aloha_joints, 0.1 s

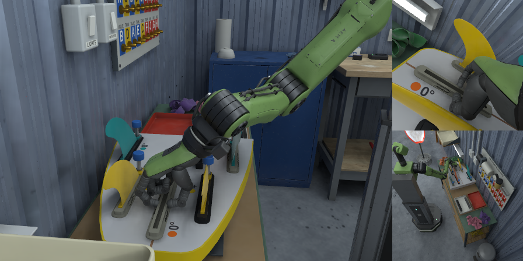R joints 18 36 80 -81 65, 520 -514 100, 4 -3 -100, 34 -94 4, 5, tips 18 32 106, 19 61 108, 6 43 65, -10 41 58. Torso joints 778. Base. Camera 1012 -217 485, -84 -39 -36, -43 90 1
[0.314, 0.627, 1.391, -1.411, 1.126, 0.05, 0.018, 0.032, 0.106, 0.019, 0.061, 0.108, 0.006, 0.043, 0.065, -0.010, 0.041, 0.058, 0.778, 0.000, 0.000, 0.000]

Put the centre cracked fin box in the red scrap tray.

[0.327, 0.630, 1.403, -1.443, 1.111, 0.00, 0.019, 0.041, 0.102, 0.020, 0.051, 0.103, 0.006, 0.044, 0.064, -0.010, 0.041, 0.057, 0.778, 0.000, 0.000, 0.000]
